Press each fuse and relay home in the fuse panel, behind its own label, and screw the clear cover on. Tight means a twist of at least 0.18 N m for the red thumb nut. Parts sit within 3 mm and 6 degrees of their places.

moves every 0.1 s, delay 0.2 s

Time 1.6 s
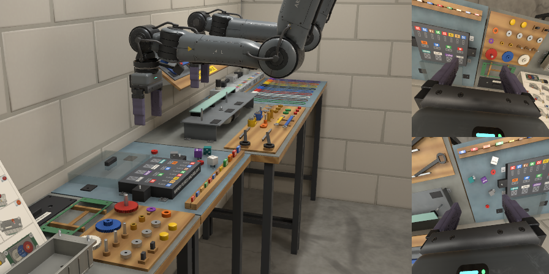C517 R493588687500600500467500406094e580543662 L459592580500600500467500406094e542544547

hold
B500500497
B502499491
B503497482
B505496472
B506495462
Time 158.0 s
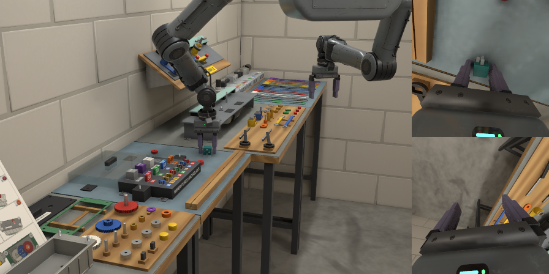C517 R620616758500600500402500480094e644569671 L499656698501600499401501512042e471546642

hold
L500500500500500500471
hold
hold
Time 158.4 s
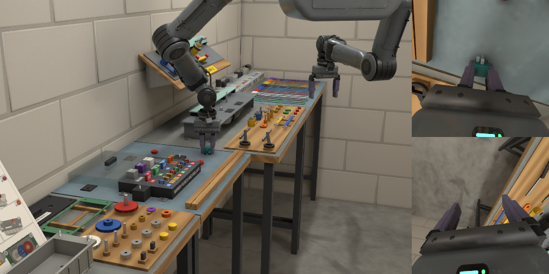C517 R620616758500600500402500480094e644569671 L500656698501600499401501512027e471546642

hold
hold
L500500500
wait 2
L500490500
L500482500500502500500
L497487499500511500500
L497497497500522500500
L497501495500533500500
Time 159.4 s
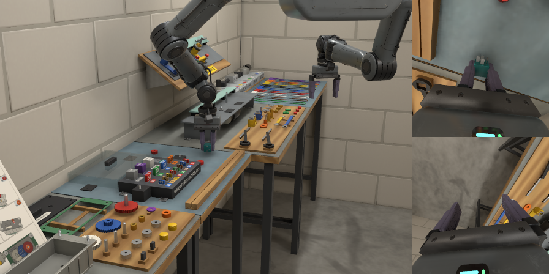C517 R620616758500600500402500480094e644569671 L499652698501600499401501514027e469544641

L496502496500540500500
L496501497500542500500e494490507
L497502497500539500500e495490508
L498506499500531500500
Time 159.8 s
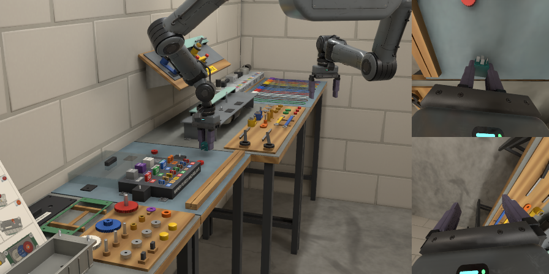C517 R620616758500600500402500480094e644569671 L498651697501600499418501557027e467541642

L500510499500522500500
L501507500500512500500
hold
hold
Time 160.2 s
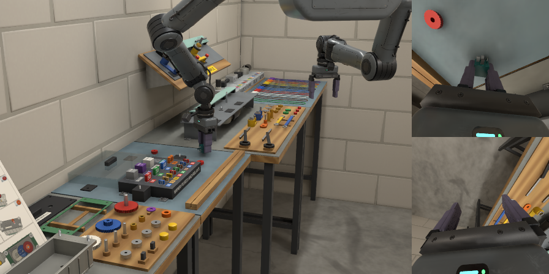C517 R620616758500600500402500480094e644569671 L497654696500600499454501589027e466539645

hold
hold
L500502500
L500504500
L500504499
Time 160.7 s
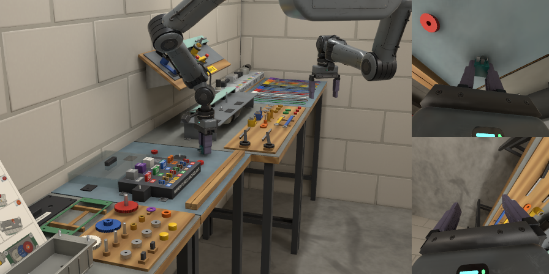C517 R620616758500600500402500480094e644569671 L497654696500600499457501590027e466539645

L500502499
L500501500
hold
hold
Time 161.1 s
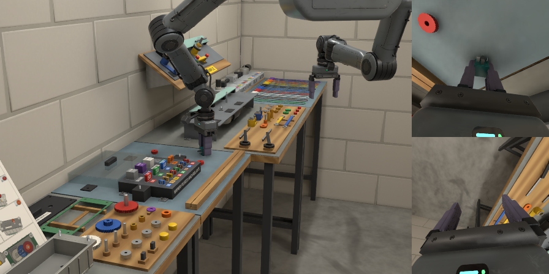C517 R620616758500600500402500480094e644569671 L497656696500600499457501590027e467540646

L500501500500501499510
hold
L500501500500500500500
hold
hold
